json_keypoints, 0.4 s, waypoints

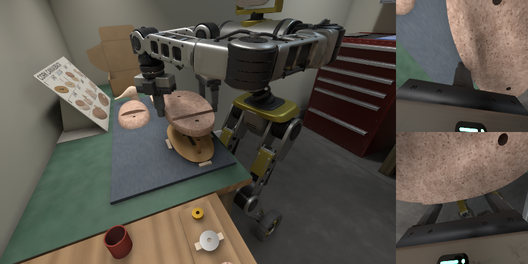R 259 -3 943, 1 0 -100, -31 -95 0, 100. L 419 -47 942, -1 0 -100, -59 81 1, 0. Base. Camera 629 454 1197, -48 -69 -54, -80 60 -6
{"right": {"points": [258.0, -2.9, 1063.1, 277.7, 53.6, 943.1, 240.7, -60.5, 943.2]}, "left": {"points": [419.9, -47.9, 1061.9, 412.7, -39.4, 942.0, 424.4, -55.6, 941.8]}, "base": [0.0, 0.0, 0.000]}

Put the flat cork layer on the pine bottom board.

{"right": {"points": [263.3, -6.0, 1055.4, 286.7, 50.8, 936.3, 248.9, -62.6, 934.8]}, "left": {"points": [414.0, -48.5, 1052.9, 403.7, -38.9, 933.3, 415.3, -55.2, 932.7]}, "base": [-0.1, 0.0, 0.000]}
